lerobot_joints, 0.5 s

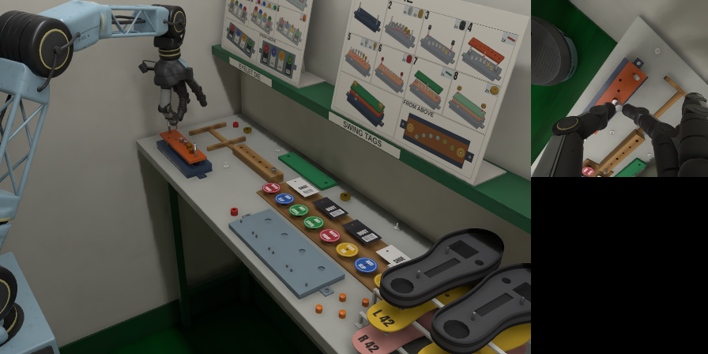R joints -22 28 9 76 -5 77 -1, 705 335 131, 1 -1 -100, 85 53 0, 9, tips 0 -19 175, 30 112 167, 0 14 178, -30 110 168. Torso joints 258. Base. Camera 68 -1015 783, 50 70 -51, 81 -58 -1
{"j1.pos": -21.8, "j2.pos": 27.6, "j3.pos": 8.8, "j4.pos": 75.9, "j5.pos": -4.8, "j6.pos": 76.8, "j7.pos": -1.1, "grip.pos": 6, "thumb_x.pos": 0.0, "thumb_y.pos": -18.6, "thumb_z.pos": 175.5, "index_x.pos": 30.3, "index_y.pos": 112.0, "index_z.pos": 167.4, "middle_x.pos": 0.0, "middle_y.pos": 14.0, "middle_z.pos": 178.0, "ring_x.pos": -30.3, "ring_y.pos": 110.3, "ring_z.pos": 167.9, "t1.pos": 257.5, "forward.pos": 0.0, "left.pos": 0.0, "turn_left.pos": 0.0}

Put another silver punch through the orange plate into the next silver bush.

{"j1.pos": -21.8, "j2.pos": 27.9, "j3.pos": 8.9, "j4.pos": 79.5, "j5.pos": -4.6, "j6.pos": 72.8, "j7.pos": -0.8, "grip.pos": 0, "thumb_x.pos": 0.0, "thumb_y.pos": -15.6, "thumb_z.pos": 174.5, "index_x.pos": 30.3, "index_y.pos": 113.2, "index_z.pos": 166.3, "middle_x.pos": 0.0, "middle_y.pos": 9.9, "middle_z.pos": 175.9, "ring_x.pos": -30.3, "ring_y.pos": 103.8, "ring_z.pos": 171.1, "t1.pos": 257.6, "forward.pos": 0.0, "left.pos": 0.0, "turn_left.pos": 0.0}
